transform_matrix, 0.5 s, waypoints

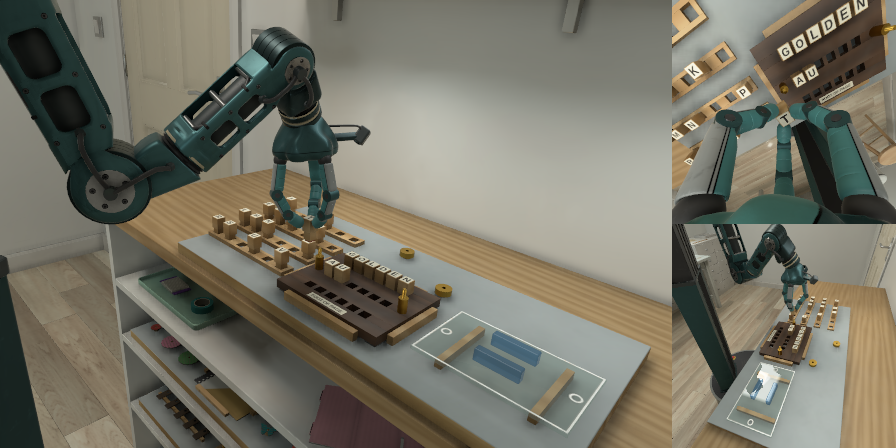R 296 -313 127, -8 -12 -99, -99 10 7, 17, tips 0 -16 152, 14 8 152, -15 9 152. Base. Camera -396 -437 402, 92 11 -37, 14 -99 6
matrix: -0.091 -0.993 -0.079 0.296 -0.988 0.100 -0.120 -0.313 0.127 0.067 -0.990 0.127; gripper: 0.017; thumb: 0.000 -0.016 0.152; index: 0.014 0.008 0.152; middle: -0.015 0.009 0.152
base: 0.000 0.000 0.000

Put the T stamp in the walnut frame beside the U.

matrix: -0.094 -0.993 -0.073 0.254 -0.989 0.102 -0.109 -0.389 0.116 0.062 -0.991 0.098; gripper: 0.002; thumb: 0.000 -0.007 0.148; index: 0.004 0.002 0.147; middle: -0.004 0.002 0.146
